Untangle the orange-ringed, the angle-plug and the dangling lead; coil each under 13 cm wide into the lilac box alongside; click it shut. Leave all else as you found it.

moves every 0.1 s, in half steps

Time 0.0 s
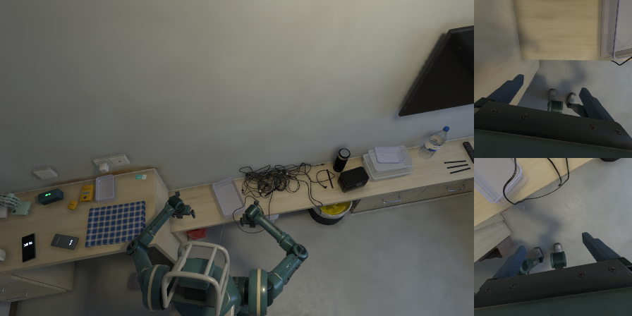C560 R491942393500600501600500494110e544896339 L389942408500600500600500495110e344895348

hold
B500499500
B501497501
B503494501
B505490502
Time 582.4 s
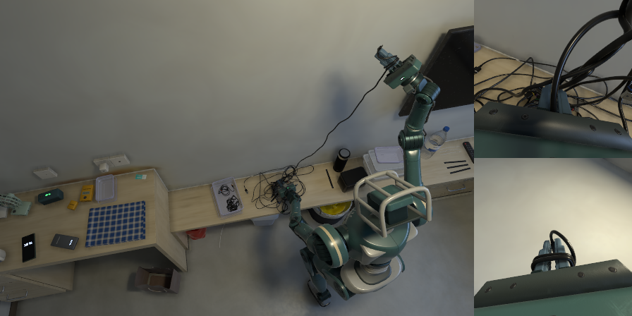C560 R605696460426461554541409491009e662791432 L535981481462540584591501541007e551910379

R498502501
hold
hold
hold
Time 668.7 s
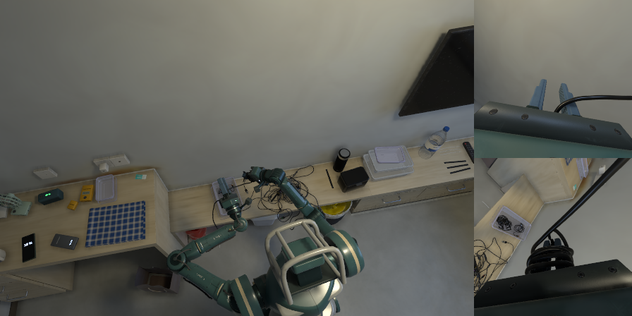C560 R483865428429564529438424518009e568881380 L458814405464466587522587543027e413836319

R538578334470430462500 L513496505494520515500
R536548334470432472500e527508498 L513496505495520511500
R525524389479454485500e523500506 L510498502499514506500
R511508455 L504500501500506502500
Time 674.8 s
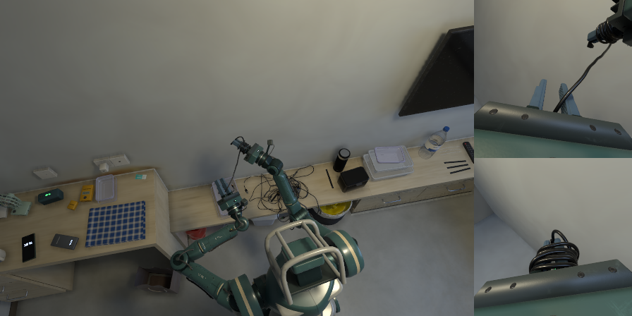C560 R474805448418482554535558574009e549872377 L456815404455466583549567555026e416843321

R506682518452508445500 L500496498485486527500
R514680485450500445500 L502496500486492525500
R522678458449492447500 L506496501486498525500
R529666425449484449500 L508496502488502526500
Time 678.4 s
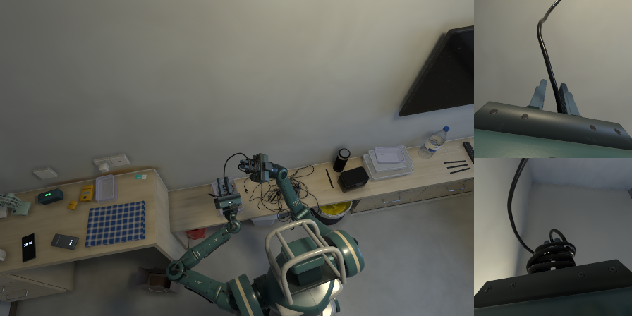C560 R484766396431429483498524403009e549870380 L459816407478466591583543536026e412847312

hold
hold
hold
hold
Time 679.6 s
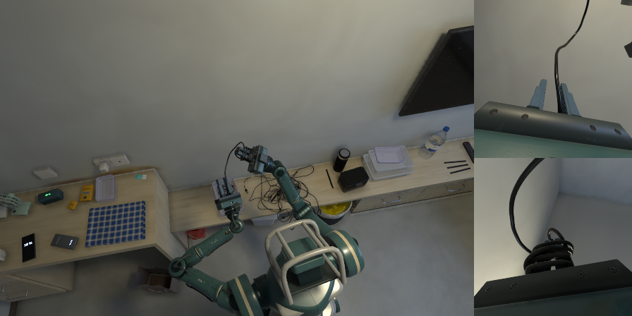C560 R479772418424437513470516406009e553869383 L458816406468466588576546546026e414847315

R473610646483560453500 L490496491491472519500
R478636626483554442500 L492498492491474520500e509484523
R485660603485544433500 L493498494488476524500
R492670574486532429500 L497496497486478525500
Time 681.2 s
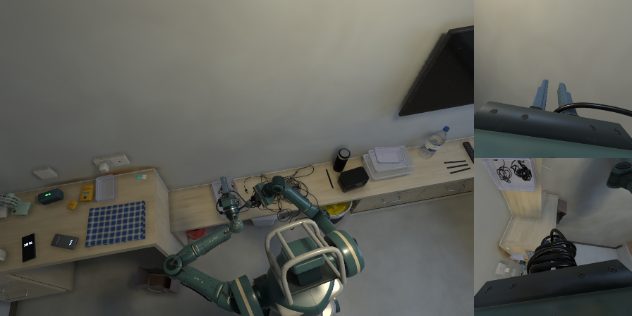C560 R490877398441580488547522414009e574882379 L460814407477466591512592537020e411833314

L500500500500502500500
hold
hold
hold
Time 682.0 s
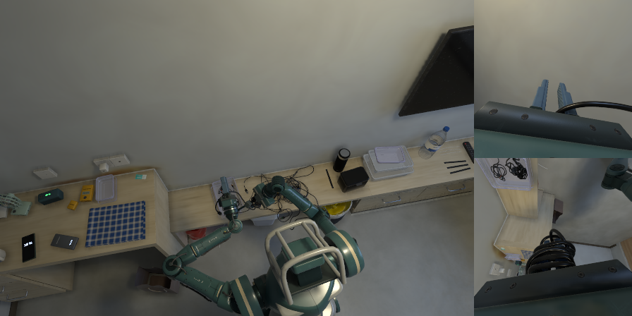C560 R490877397441580486548521415009e574882380 L460814407478466591507593536020e411833314

L501502502488482551500
L502502500488482551500e501470504
L502500500488482551500
L504502501488482551500
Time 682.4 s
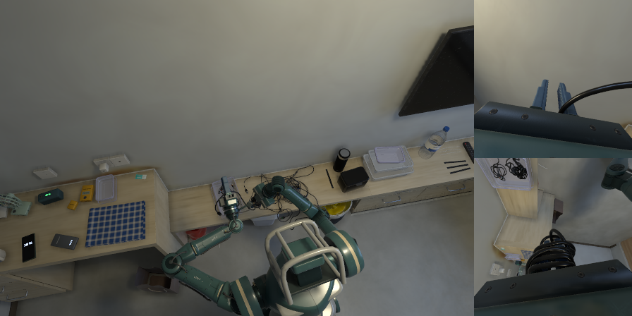C560 R490877397441580486548521415009e574882380 L461814407478465591469591527020e411827315

L501504502486480550500
L501502502489482547480
L502500500492490531500
L500500500497496512500
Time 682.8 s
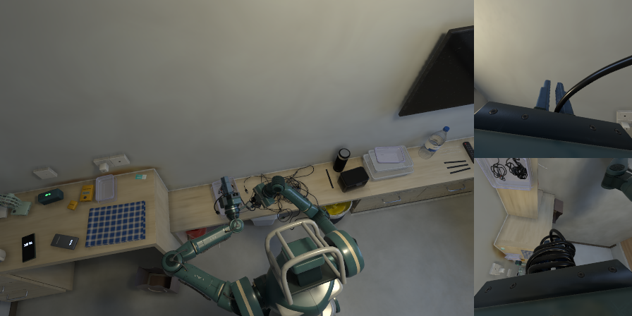C560 R490877397441580486548521415009e574882380 L461815407478466591439578515008e411824316

hold
hold
hold
hold
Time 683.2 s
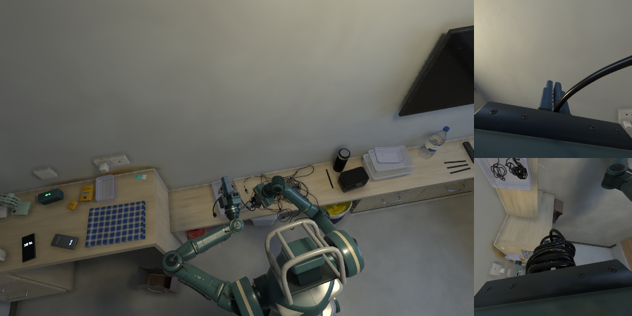C560 R490877397441580486548521415009e574882380 L461815407478466591439578514004e411824316

hold
hold
hold
hold
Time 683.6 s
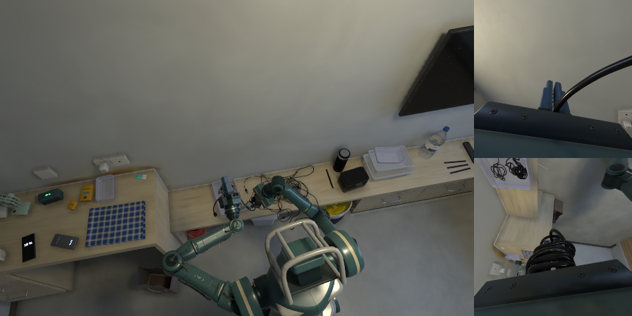C560 R490877397441580486548521415009e574882380 L461815407478466591439578514004e411824316

hold
hold
R502504500
R504508501
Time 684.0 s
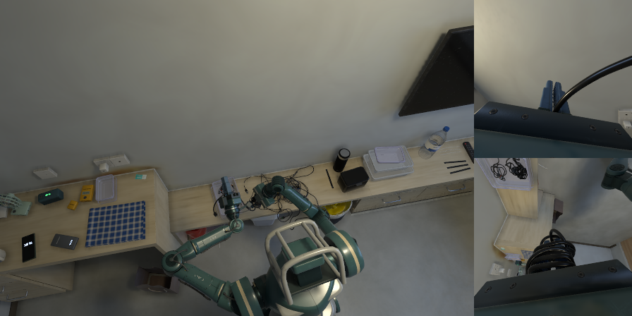C560 R490877397441580486548521415009e574882380 L461815407478466591439578514004e411824316

R506510501
R508510502
R508510500
R506510499
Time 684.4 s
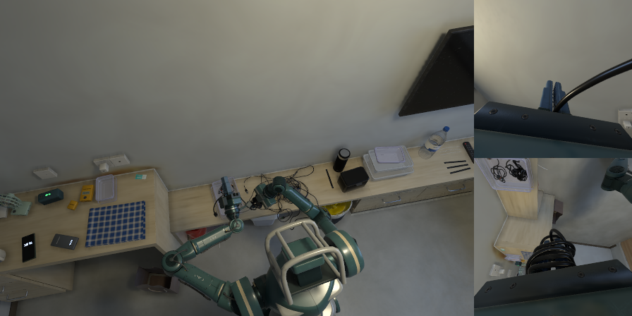C560 R492879398441580486548521415009e576884379 L461815407478466591439578515004e411824316

R506510501
R508510502
R508510502
R508510502
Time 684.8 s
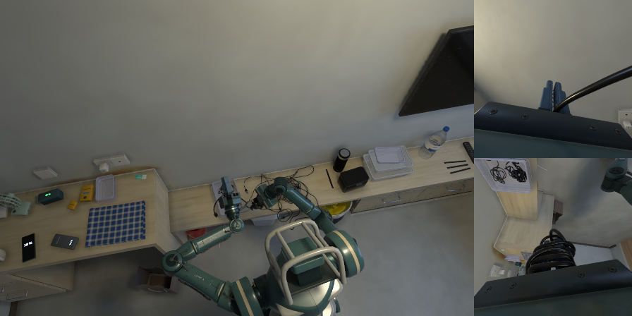C560 R493881398441580486548521415009e577885378 L461815407478466591439578515004e411824316

R500500500500500500500 L500500500
hold
hold
hold
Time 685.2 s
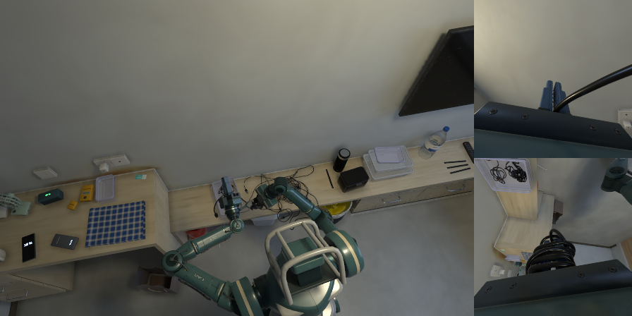C560 R493881398441579486548521415009e577885378 L461815407478466591439578515004e411824316

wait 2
R502498490498496500500 L500500500500502500500
R512484433486474499500e523482522 L504500501501512494500
R525466370473450500500e542466539 L510500502501524488500
R529442345465440508500e536464538 L512500503501530478500
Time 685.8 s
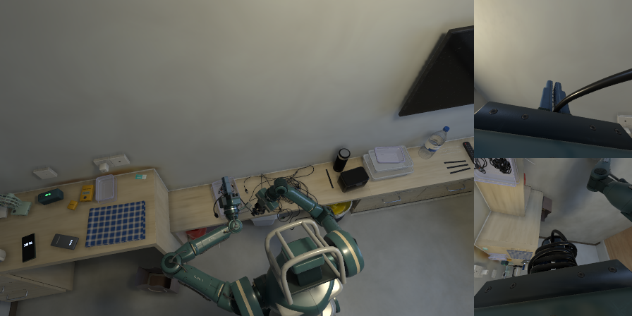C560 R495878385445578469562513423009e581881382 L462815407484466593444580520004e410824313

R527418346459440517500e504484515 L512500503504534468500
R521394361456444528500 L509502504504534460500
R515378378456450537500 L505502503503534455500
R508362399455458543500 L505502503502532451500
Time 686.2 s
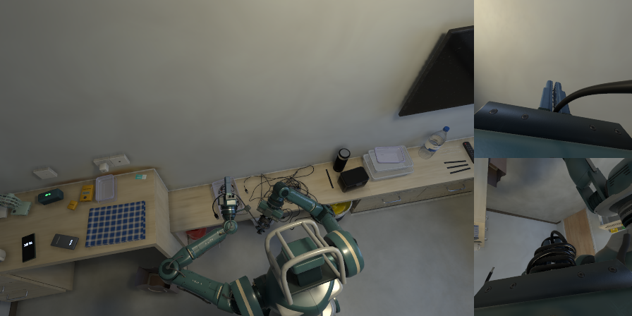C560 R499857357453553430585509449009e578880382 L465816408498466594473591532004e408829308

R502350422455466549500 L503500503500530449500
R496340448454476555500e423508469 L501502506499528446500e498520491
R491346469456486555500e424506467 L499502506498522448500
R494398484471494536500e448504477 L499502504500514467500
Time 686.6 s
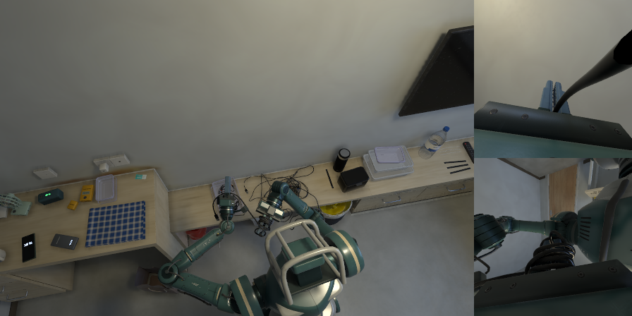C560 R499827345455512411588526459009e564882377 L465816408504466594515593533004e407833306

R499456494488498516500e478502489
Re495500497 L499502504500500498500
L497502503
hold
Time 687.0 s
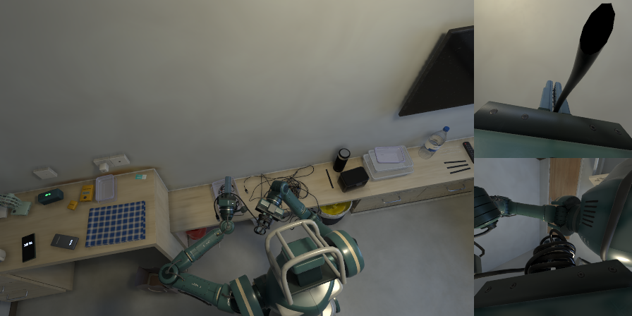C560 R498822345455504411586529458009e561882376 L466816408505466594521592532004e407834306

hold
R487436509482504524500 L497504503499506479500
R477376527464510547500 L497504503498512456500
R467354550458520556500 L495504503499512446500
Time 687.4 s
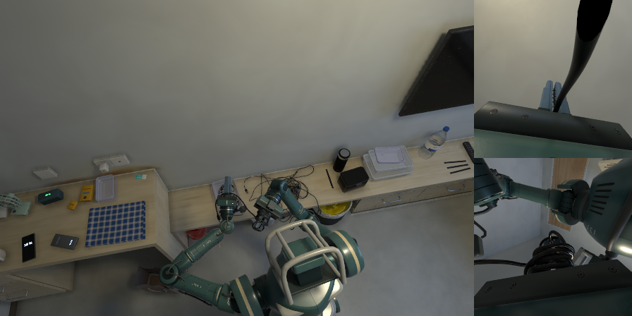C560 R496810347453487412580536452009e556881374 L465817408504466594536588531004e408836306

R465360570456530555500e444486476 L495504503499508444500e507524512
R462376590457540549500e469486492 L496504501501506447500
R458394605459548544500e485486503 L494504501502502451500
R456416621462556536500e491490504 L492504500503498455500
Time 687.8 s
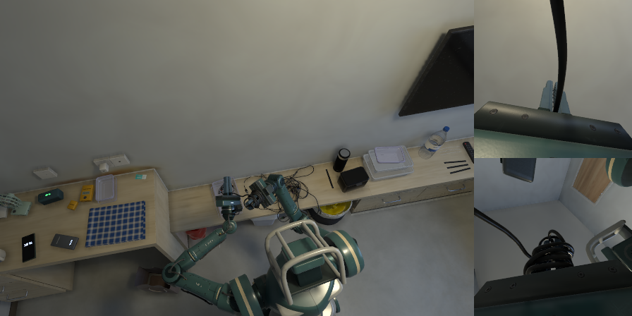C560 R489787361447451431555543428009e549878373 L464817409496466594565571528004e409842309

R456438629464562528500e495494503 L490502500504494460500
R457462634467566517500 L488502497505488470500
R461480628471566509500 L488502497505484481500
R475490587483544504500 L493502496502490490500
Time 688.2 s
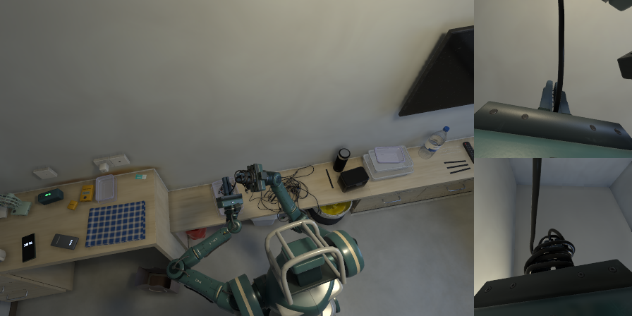C560 R479777390434429476506527404009e548877373 L462818408480466592579550535004e413846314

R492494535493520502500 L496500499501496496500
R501494506
hold
hold
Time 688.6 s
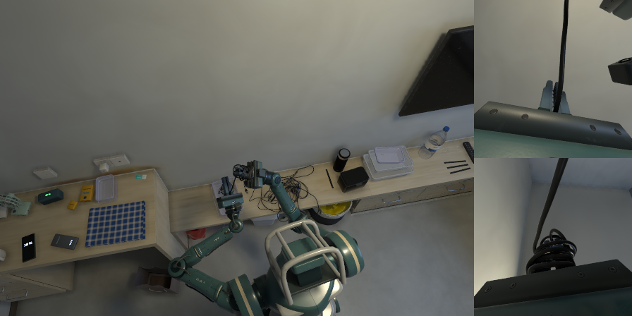C560 R478776394433427484498523403009e548877373 L462817408478466591579548537004e413847315

L500504498
hold
L500500500500500500500
hold
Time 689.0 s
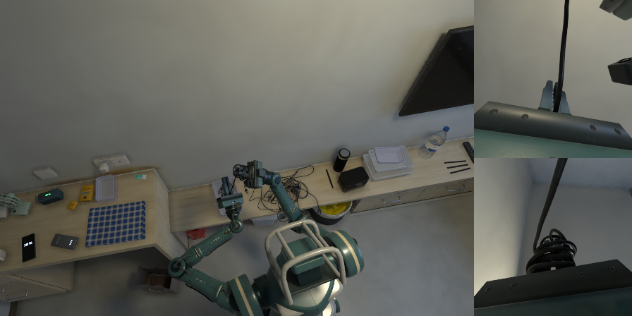C560 R478776395433427484498523403009e548877373 L462817408477467592580548537004e414847315

hold
hold
R496502499500500498500 L500502500500500502540
R492504498500498498500 L500502500500500502540
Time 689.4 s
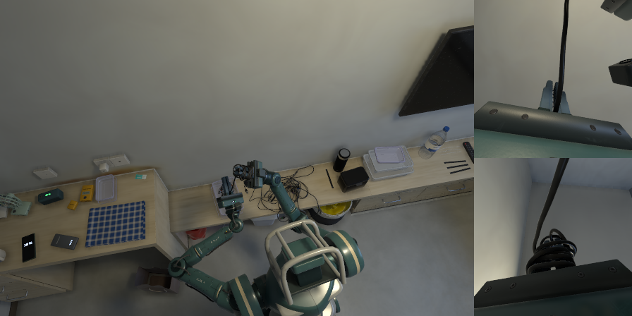C560 R478776395433428484498523403009e548877373 L462817408477467592580548537007e414847315

L500502500501500502540
R495502503500500498500 L499502498500502500540
R497500520502500490500 L496514491488508497540
R499502539504500483500 L494524482479514493536
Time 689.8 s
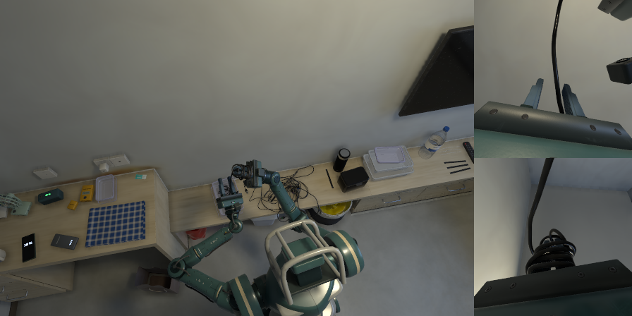C560 R477776396431430483500524403009e548876375 L461819408479470593581548534043e412846313

R499504547506502477500 L493528478474516490500
R495506548506502475500 L493530478472516487500
R491506547506500475500 L491530477471516485500
R491508547506500477500 L487534476473516485481
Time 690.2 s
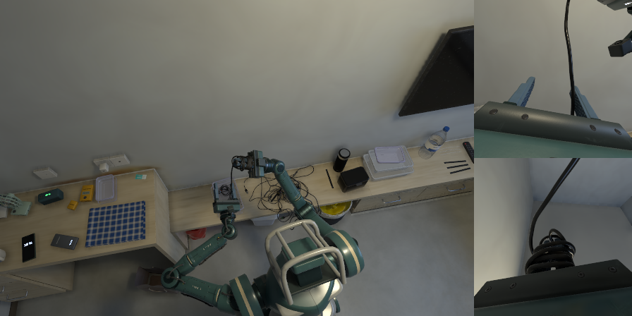C560 R476777406420443480504528404009e555868385 L459825403488490599588545515070e408842303

R493508548506500477500 L481542475477518484500
R493506546506500477500 L476550474484522480500
R495504530504500484500 L467560474489524477500
R498502510 L461564472492524475500
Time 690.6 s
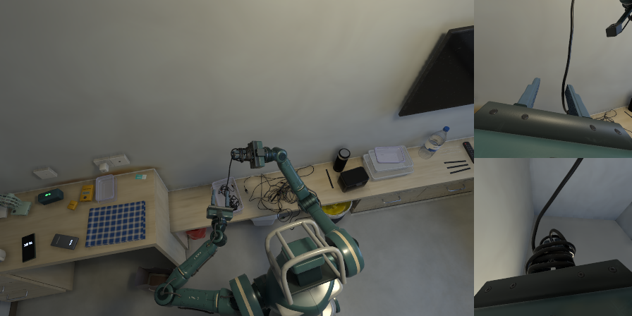C560 R475778414413456478508531405009e558859391 L455835398503503600594534496050e404840286

L460566472492524475500
L461564472491524477500
L461562472491522477500
L463560473491522477500
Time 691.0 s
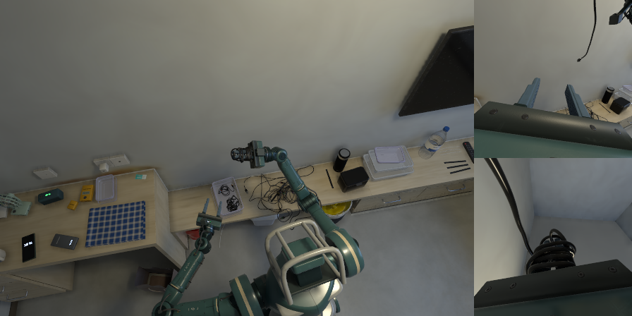C560 R475779414413456478508531405009e559860392 L446848392520507598596516479050e404840270

L469554476493520480500
L476548480494518484500
L478542482493514486500
L481532485497510489500
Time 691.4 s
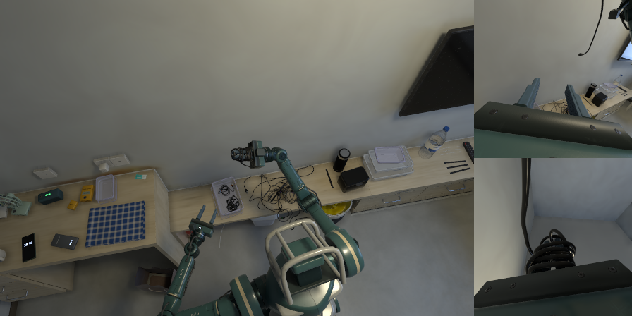C560 R475779414413456478508531405009e559860392 L440859387533509594594503466050e407845262

L492514492499506494500
hold
hold
hold
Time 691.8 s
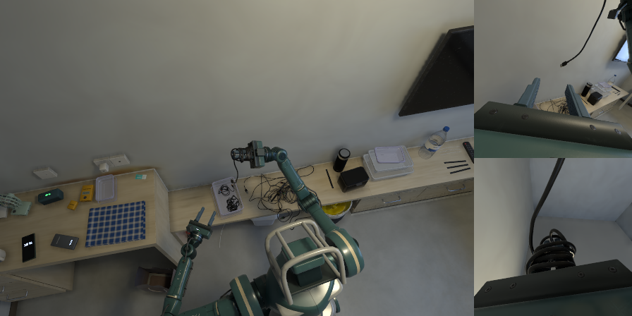C560 R475779414413456478508531405009e559860391 L439860386536509593593500464050e407847261

hold
hold
hold
hold
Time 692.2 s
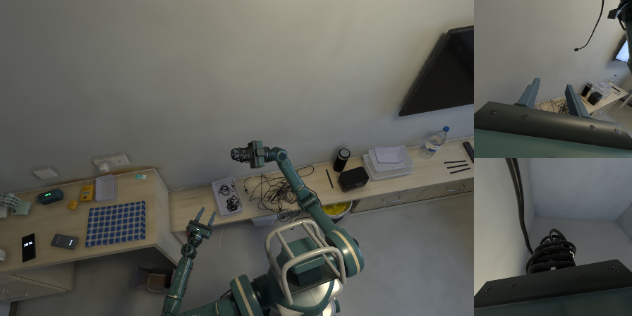C560 R475779414413456478508531405009e559860391 L439860386536509593593500464050e407847261

hold
hold
hold
hold
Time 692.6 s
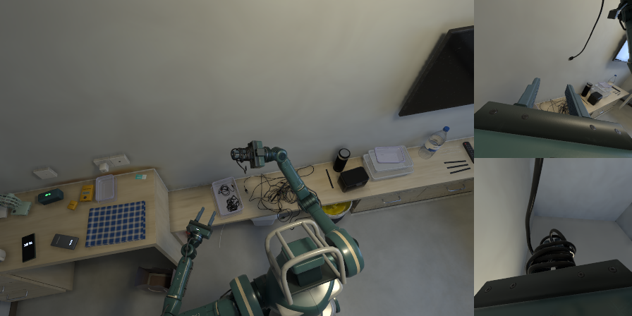C560 R475779414413456478508531405009e559860391 L439860386536509593593500464050e407847261

hold
hold
hold
hold
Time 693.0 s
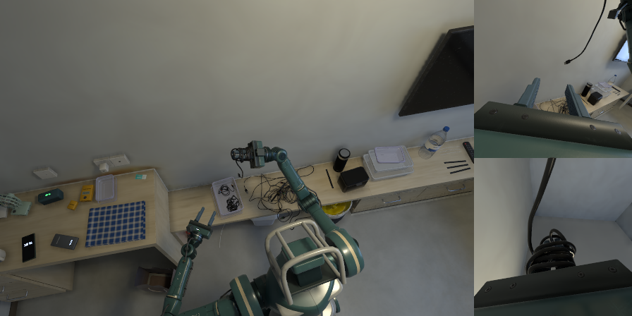C560 R475779414413456478508531405009e559860391 L439860386536509593593500464050e407847261

hold
hold
hold
hold
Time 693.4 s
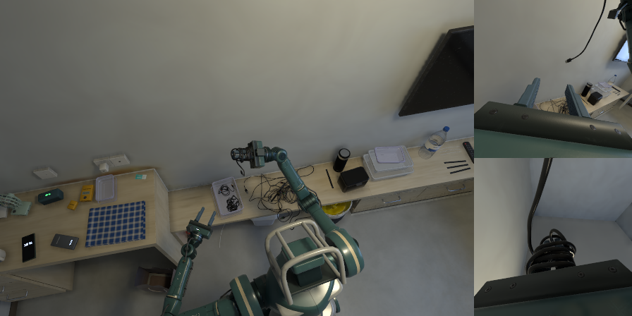C560 R475779414413456478508531405009e559860391 L439860386536509593593500464050e407847261

L510510519508512494490e509548521
L518520537515524487500e521590548
L522528546518530484500
L522524546518532484500
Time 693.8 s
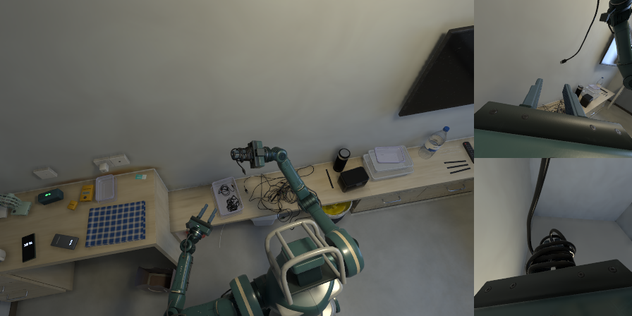C560 R475779414413456478508531405009e559860392 L442864392549498587587497451040e411861269

L524524545518532484500
L522524544518532484500
L523524543518530484500
L521524542518530484500
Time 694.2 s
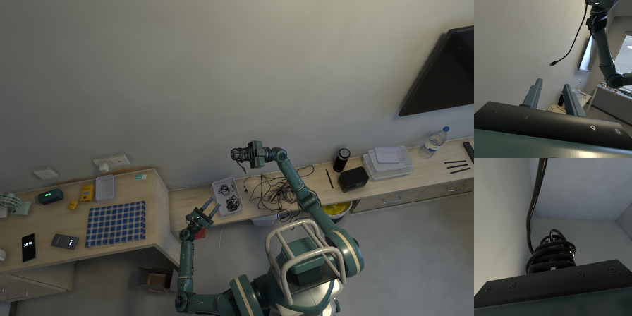C560 R475779414413456478508531405009e559860391 L447869402566480572573495432040e419874287

L521526542518530484500
L521526542518530484500
L518522537515526487500
L513520532513522489500
